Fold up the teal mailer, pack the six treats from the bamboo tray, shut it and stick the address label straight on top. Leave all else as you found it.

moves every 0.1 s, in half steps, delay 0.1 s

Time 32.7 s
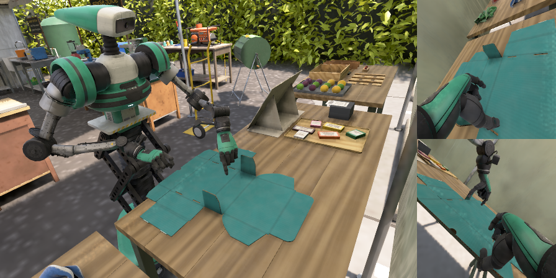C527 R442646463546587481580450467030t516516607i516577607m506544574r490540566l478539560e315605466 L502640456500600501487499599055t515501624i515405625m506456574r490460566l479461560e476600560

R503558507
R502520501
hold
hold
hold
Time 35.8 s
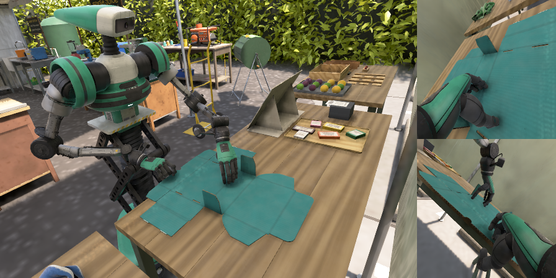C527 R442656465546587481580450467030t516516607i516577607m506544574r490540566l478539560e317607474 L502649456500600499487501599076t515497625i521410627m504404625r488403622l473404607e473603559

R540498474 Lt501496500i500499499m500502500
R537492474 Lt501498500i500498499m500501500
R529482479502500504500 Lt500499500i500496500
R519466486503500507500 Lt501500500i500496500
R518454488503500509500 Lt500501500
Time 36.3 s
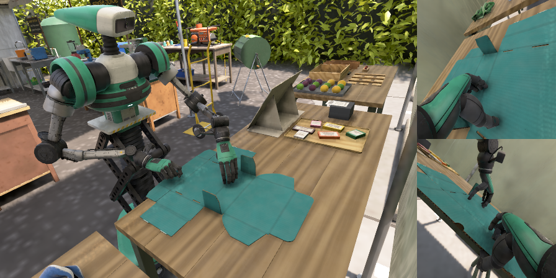C527 R450653459545587482581452467030t516516607i516577607m506544574r490540566l478539560e325610465 L502649456500600500487500599078t515498625i521407626m504405625r488403622l473404607e473603559

R527446482505500513500t500501499 Li500499500
R537444474507500514500t500502498e551502438 Lt500502500
R546448468504500512500t500503498e559502445
R552460465503500507500t500504498e558504460 Li500499500
R557474461 Lt502503500
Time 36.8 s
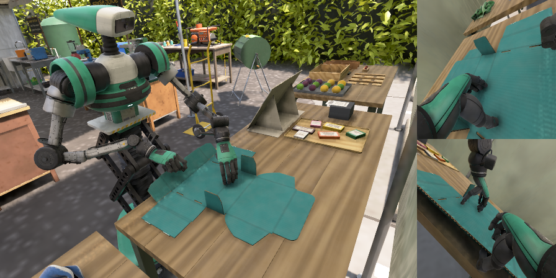C527 R456642454536592485585461465031t516515607i516577607m506544574r490540566l478539560e334611454 L502649455500600500487500599078t513498625i521406626m503405625r488403622l473404607e473603559

R556488460
R551500464500500500500t500503498
R543512469
R535518473
R525514481
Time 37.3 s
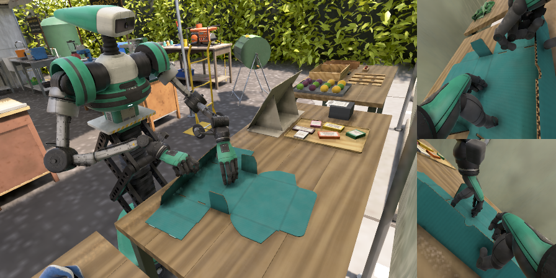C527 R469641444535593486586463465028t517518606i516577607m506544574r490540566l478539560e348612449 L502649455501600500487500599078t513497625i521405626m503404625r488403622l473404607e473603559

R514508490
R506504494t498500499
Rt498500500
Rt498499500
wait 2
Rt499499500
hold
Rt499499500
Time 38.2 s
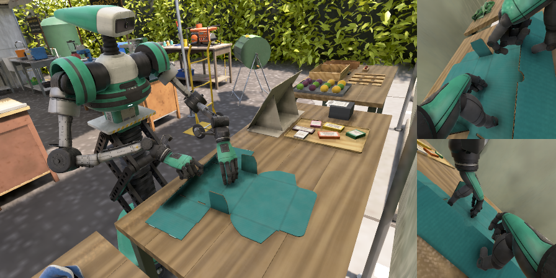C527 R471642443535593486586462465030t516516607i516577607m506544574r490540566l478539560e349612448 L502649455501600500487500599078t513497625i521405626m503404625r488403622l473404607e473603559

Rt499499500
Rt499498500
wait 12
Rt501500500
hold
hold
hold
hold
hold
Rt499500500
hold
hold
hold
hold
hold
hold
hold
hold
hold
hold
R500502500
R483492510
R466482525t501500500
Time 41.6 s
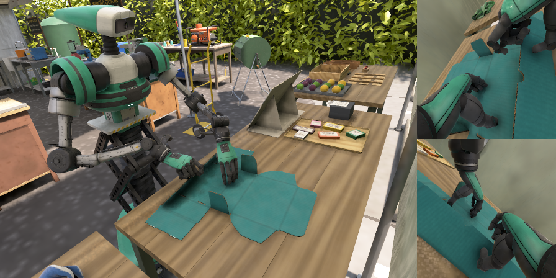C527 R471642443535593486586462465029t516516607i516577607m506544574r490540566l478539560e349612448 L502649455501600500487500599078t513497625i521405626m503404625r488403622l473404607e473603559

R456484533
R453492538
R451502537e453494512
R452504535e454490510 Le501500510
R463474526
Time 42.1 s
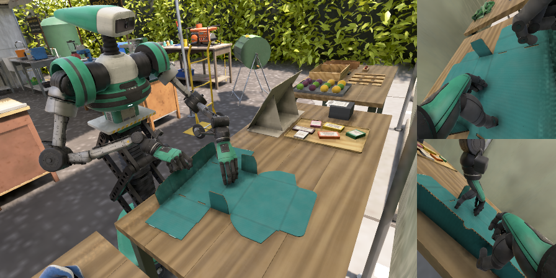C527 R459639452535592486586462465029t516516607i516577607m506544574r490540566l478539560e338611452 L502649455501600500487500599078t513497625i521405626m503404625r488403622l473404607e473603559

R471442512499496502500t499497502i499503502
R462448489499486509500
R448470470497476515500
R442484461496472517500t499497504i499503505
R438492460496472517500i500503504
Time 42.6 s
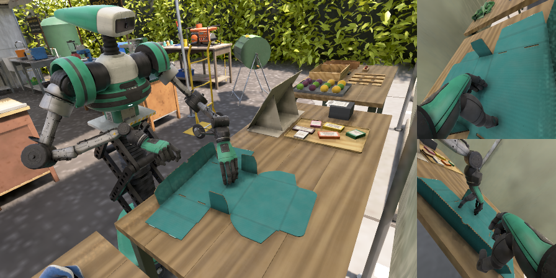C527 R447629452532594487590466474034t515514609i515580609m506544574r490540566l478539560e328602443 L502649455500600500487500599078t513497625i521405626m503404625r488403622l473404607e474602559

R438496460496472517500t500496507i500504507
R438496460498470518500t500498504i500502503
R439496459498470518500t500495507i500504507
R440496460496472517500t500498504i500502503
R439496461496472517500t500496506i500505507e536298464
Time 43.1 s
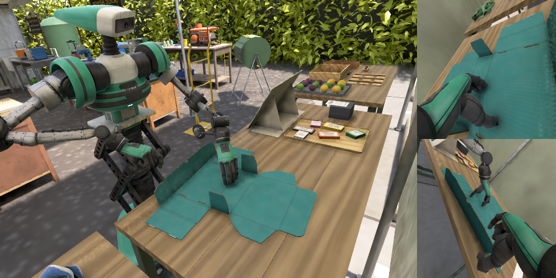C527 R428628441519598491598481504044t515507618i515587620m506544574r490540566l478539560e318553420 L502649455501600500487500599078t513497625i521405626m503404625r488403622l473404607e474602559

R442496464498474518500t502497505e545322487
R464496475499484512500t501498504
R488498489t502499502
Rt501499501
Rt499499500
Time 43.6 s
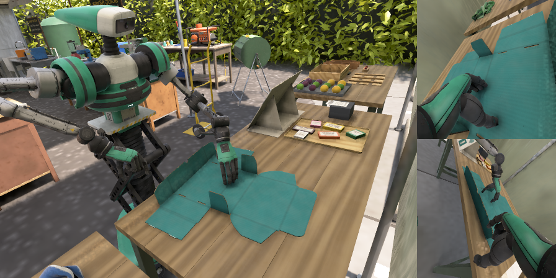C527 R418627435511599492598490519049t517504625i515591625m506544574r490540566l478539560e324529419 L502649455500600500487500599078t513497625i521405626m503404625r488403622l473404607e474602559

hold
hold
Rt499500500
R504502501
hold
hold
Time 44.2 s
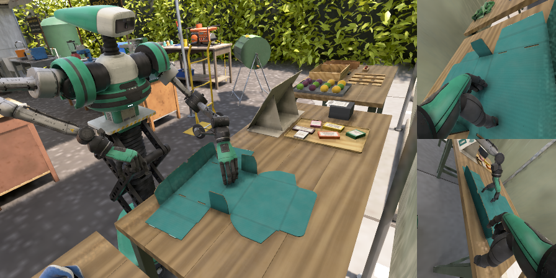C527 R418627435511599492598491519050t515503625i515591625m506544574r490540566l478539560e324530418 L502649455501600500487500599078t513497625i521405626m503404625r488403622l473404607e474602559

hold
R516500508499504497500t500502498i500497497 L497522508
R531502518502508494500t500505499i500495501r500500499l501501499 L497524508
R536504522502510494500t501513500i501488501m500500498r500500498l501501498 L497526508
R535504519502510494500t500500498i500500498m500500501r501500500l501500500 L497528508
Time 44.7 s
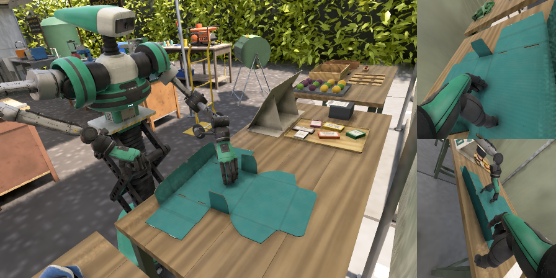C527 R422627437513599492598488515044t515507623i515587625m506544574r490540566l479539559e321542418 L502649455501600500487500599078t513498625i521405626m503404625r488403622l473404607e474602559

R537504517501512491500t500503500i500496499m500499500r501500500l500500499e453668545
R553506529503518488500t500493500i500506497m500500501r500500501l500500501e481692564
R578506545504522483500t500499495i500500492
R588506552504526483500t500500493
R589506550504526483500t499504490i500498492
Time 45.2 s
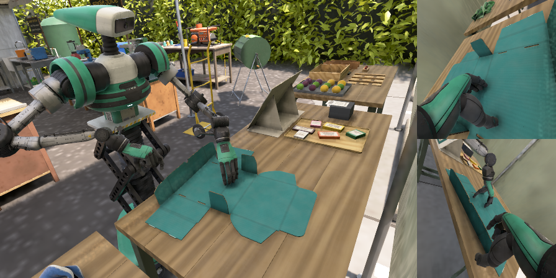C527 R437629446522597492597477499041t516508621i515584618m506544574r490540566l479539560e321590435 L502649455501600500487500599078t513498625i521405626m503405625r488403622l473404607e474602559

R587508549505526482500t499504491i500496493
R585512550505526482500t500505492i500495493
R576524544504524483500t500504497i500497499
R564538534503520485500t501510497i501492499m500500498r500500498l500500498
R550546512501512491500t500501498i500499498m500499500r500501500l500499500
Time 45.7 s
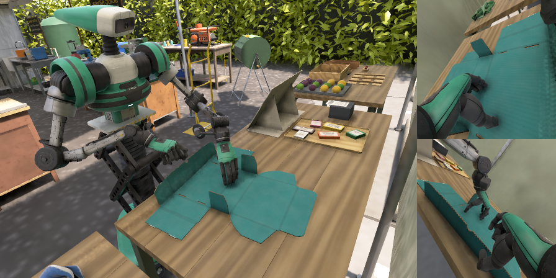C527 R459633458534593489590464476031t515515609i515578610m506544574r490540566l479539560e339614458 L502649455501600500487500599078t513498625i521405626m503405625r488403622l473404607e474602559

R538542490t500501501i500498499m500499500r500500499l501500500
R543524471t501497499i500503499m500500501r500500501l500500501
R553506464
R556502463t500500498
R551508467500500500500t499501498
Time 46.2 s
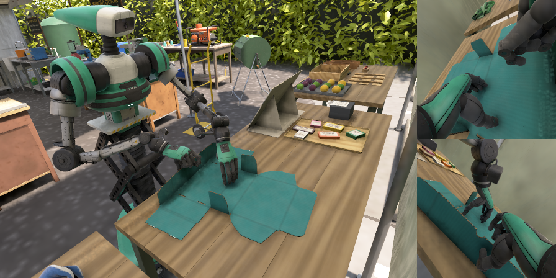C527 R472639454536593488588462473030t517515608i516577608m506543574r490540566l478539560e350616458 L502649455501600500487500599078t513498625i521405626m503405625r488403622l473404607e474602559

R542516473
R532520481t498502499
R518514488t498501499
R510508492500500500500
Rt498502499
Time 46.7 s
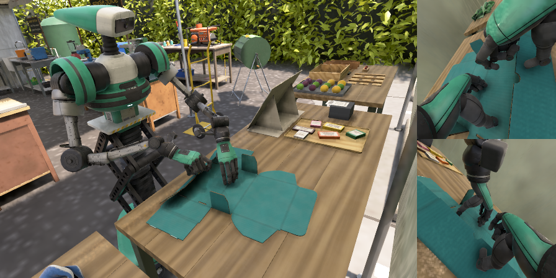C527 R479642449536593489589463473030t517516607i516577608m506543574r490540566l478539560e356616456 L502649455501600500487500599078t512497625i521405626m503404625r488403622l473404607e474602559

hold
hold
hold
hold
hold
hold
Rt497503499
hold
hold
Rt498502499
hold
R506506494
hold
hold
hold
hold
hold
hold
hold
Rt498501499
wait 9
R502506497t498500500
R486494507
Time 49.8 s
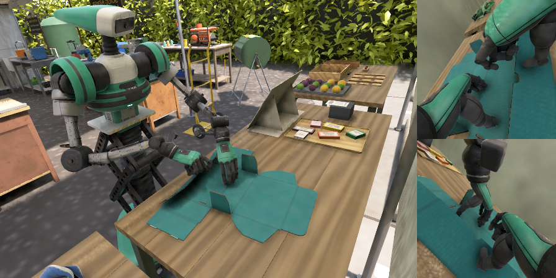C527 R479642449536593489589463472029t516517606i516577608m506543574r490540566l478539560e357616456 L502649455501600500487500599078t512497625i521405626m503404625r488403622l473404607e474602559

R468484519500498500500e466496497
R455488528
R449496533500498500500
R446502534t501500500
R450498531
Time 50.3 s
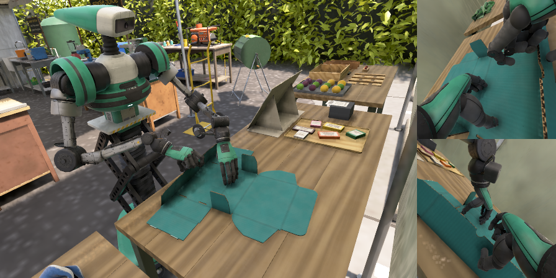C527 R469639455536593489589462474029t514517606i516577608m506543574r490540566l478539560e345615458 L502649455501600500487500599078t513498625i521405626m503405625r488403622l473404607e474602559

R467466521t502500500 L496526509
R481434507501498503500t500497502i499503501 L496522509
R468448476497488508500t500497502i499503502
R444478450495476514500
R430494439496470517500t500497504i500503505
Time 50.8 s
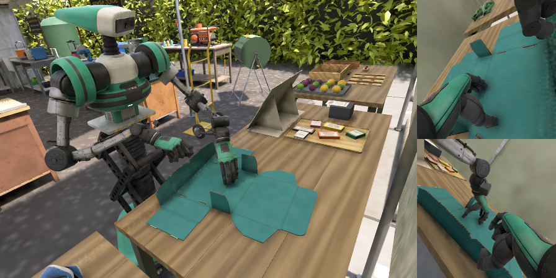C527 R458629456534594490591465480033t515514608i515580610m506543574r490540566l478539560e336609449 L502649455500600500487500599078t513497625i521405626m503404625r488403622l473404607e474602559

R429496438496470517500t500497504i500502504
R430496439495470518500t500495508i500504507 L497522508
R432496440495470518500t500498503i500502503
R432496437496470517500t500496507i500505507
R430496436496472517500t500499503i500502503
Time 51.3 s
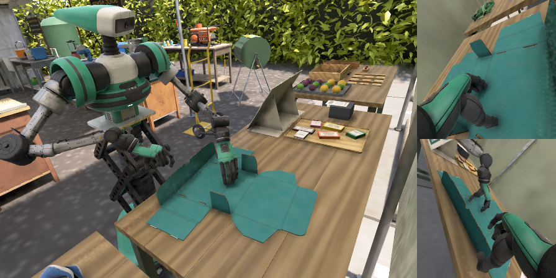C527 R438628440522597493597479508040t515510616i515585617m506543574r490540566l478539560e320576426 L502649455501600500487500599078t513497625i521405626m503404625r488403622l473404607e474602559

R430496439496472517500t500496507i500502507
R437496443496474517500t501496505i500503505
R462496460498484511500t500497504
R488498482t502498502
hold
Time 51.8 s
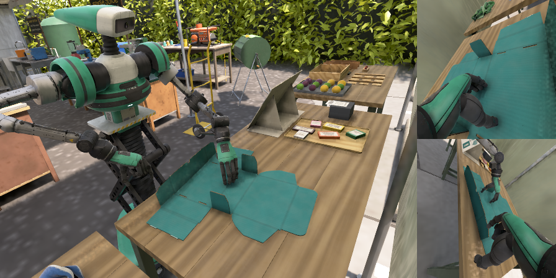C527 R423627427512599493595491528048t516504624i515591625m506543574r490540566l478539560e320544419 L502649455500600500487500599078t513497625i521405626m503404625r488403622l473404607e474602559

Rt500499500
Rt498500500
Rt498498500i501502500m500500503
Rt499494500i502507500m499501518r500497509l500500502
Rt500489499i504510500m498520540r499505534l501499522
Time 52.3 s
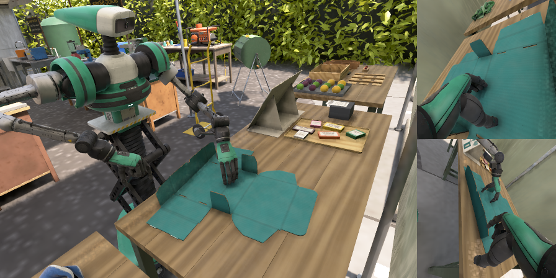C527 R423627427512599493596491528053t515500625i516594626m506543581r490539568l478539560e320544419 L502649455501600500487500599078t513497625i521405626m503404625r488403622l473404607e474602559

Rt500488499i505511499m498554545r497543554l498520545
Rt500491499i504508499m499553529r499561543l492555541
Rm500535508r498553518l492560519
R500500500m500518500r499526501l497538499
Rr499513498l501515494
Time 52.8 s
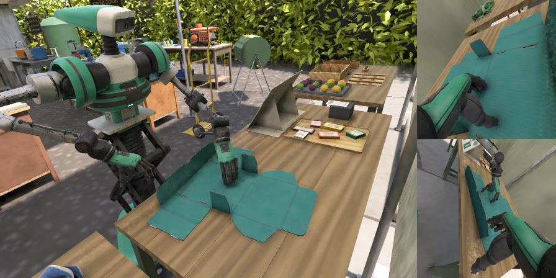C527 R423627427512599493596491528096t515488623i521604625m504599625r488597623l471593608e320544419 L502649455501600500487500599078t513497625i521405626m503404625r488403622l473404607e474602559

Rt500502501i500499501m500503500r500504498l500506497
R503506499498504499500
R503510502499508497500t500504501i500498501
R504512505501510498500i500497501r500498500l500498501
R505512503501510498500t500512503i500492502m500496500r500495500l501496502
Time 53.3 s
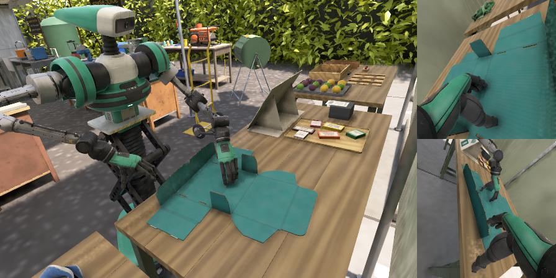C527 R423629427512599492597490523096t515491624i521602625m504604625r488603621l472602604e319545419 L502649455501600500487500599078t513497625i521405626m503404625r488403622l473404607e474602559

R505512503501510496500t500504500i500496500l500498501
R505512503501512496500t500502500i500498499m500495500r500495500l500499501
R503514502501512498500i500499499m500495500r500496500l500499501
R503512502501510498500t500502499i500497500m500495500r500495500l500498501
R505512503499510497500i500496500m500495500r500496500l500496502
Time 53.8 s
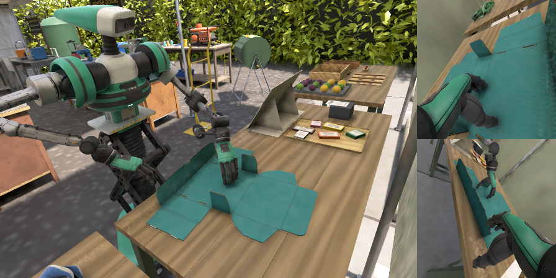C527 R424632428514599492598487513084t515497625i521595626m504596625r488595621l472598605e319550419 L502649455501600500487500599078t513497625i521405626m503404625r488403622l473404607e474602559

R505512503499510497500t500503500i500496500m500495500r500495500
R503512502501510498500t500505500i500496500m500495500l500497501
R503512502501512498500t500509501m500498500r500496500l501494502
R505514503499512497500t501522500i500490501m500495500r500497500l501494502
R504514505499510497500t500501500i500497500r500496500l500494502
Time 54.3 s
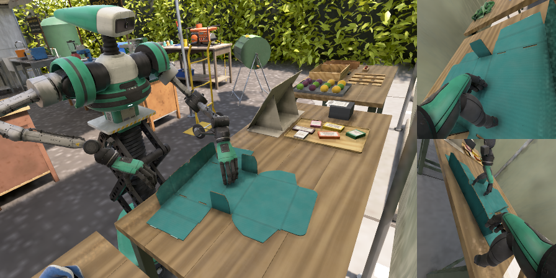C527 R424635429515598491599485504070t515506625i521590626m504591625r488589621l472592608e318553420 L502649455501600500487500599078t513497625i521405626m503404625r488403622l473404607e474602559

R504512505501510498500t500499499i500498499m500495500r500496500l500495501
R505512503502510497500t499498499i500499499m500495500r500495500l500495500
R506514502501510496500t500502500i500496500m500495500r500495500l500496500
R507518500499512497500t500503500i500497500m500499500r500495500l500497500
R513538495499510497500t501516498i500490499m500496499l500498500
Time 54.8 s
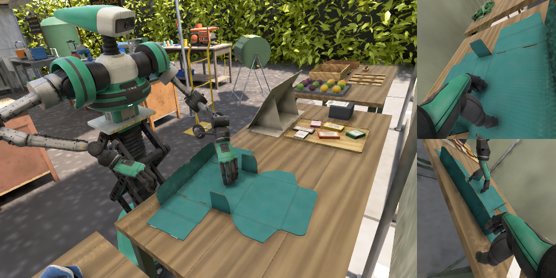C527 R425640430517598490598482493056t515512625i521583625m504583625r488582621l473583609e317563423 L502649455501600500487500599078t513497625i521405626m503404625r488403622l473404607e474602559

R521556487500508500500t500503500i500497500m500497500
R529544481500504500500t500513498i500492499m500494499
R537520474t499494501i500502501m500499501
R541502472
R542494473t500493501i500503501m500501501r500499500l500499500
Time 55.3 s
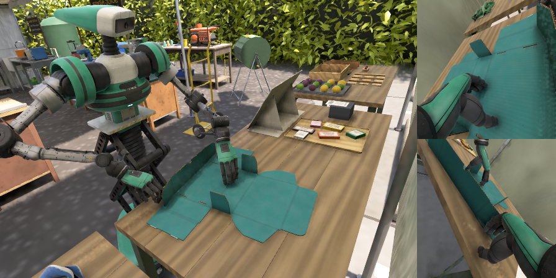C527 R432648425518598489598481490043t515520624i521577625m504578625r488580621l473582609e320577426 L502649455501600500487500599078t513497625i521405626m503404625r488403622l473404607e474602559

R547488481t500496500i500502500m500502500r499500500l500501500
R552484491502502501500l500501500
R552478506504508505500t500497500i500503500m499504500r500503500l500503500
R549474521507516507500i500501500r500502500l500501500
R544474532507524504500t500497500i500504500m500505500r500504500l500503500
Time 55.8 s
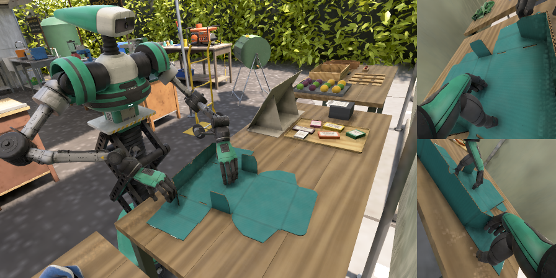C527 R445644423515598491598484485053t515513625i521580626m504581626r487581621l472584609e329585425 L502649455501600500487500599078t513497625i521405626m503404625r488403622l473404607e474602559

R538480540506528502500t500499500i500503500m500501500r500501500l500501500e542552524
R532488546506532499500e539552531
R528492545504532498500t500503500i500499500m500497500r500498500l500498500
R522496539501524498500t501504500m500499500r500497500l500497500
R515500532501516498500t501514498i500494499m500497499r500495500l500495500
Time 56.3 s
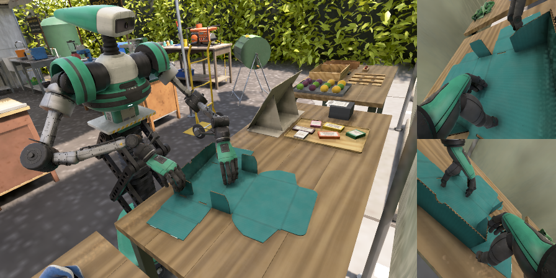C527 R454640434512599493590486459054t515513625i520582626m504582626r487582621l472584609e340599432 L502649455501600500487500599078t513497625i521405626m503404625r488403622l473404607e474602559

R512502525501510498500t502525495i500487498m500493498l500496500
R510502521500508500500t502531492i500483497m501490498r500494500l500495500
R509502518500506500500t504534488i500480496m501488498l500495500
R509500516500504500500t504525491i500486497m500493499
R508500513500504500500t504521492i500487497m500491499r500496500l500496500
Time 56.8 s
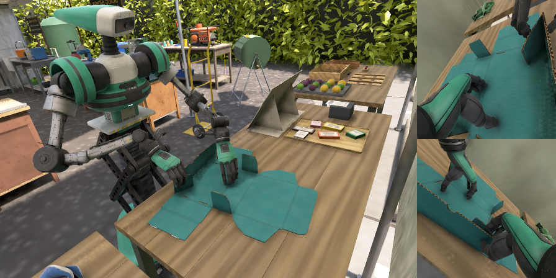C527 R456640440512599492586486451011t515541619i520563623m505569623r487575621l472576609e345605438 L502649455501600500487500599080t512499625i521405626m503404625r488403622l473404607e474602559

R508500513t502506499i500492498m500494500r500491500l500492500
R507500514501502498500t501499502i500495500r500490500l500490500
R504502515t501497502i500494499m500499501r500491500l500491500
R503504514502500501500t502497502i500497500r500494500 L497520505
R502504511t502501500i500496499m500499501l500497500 Lt503500500
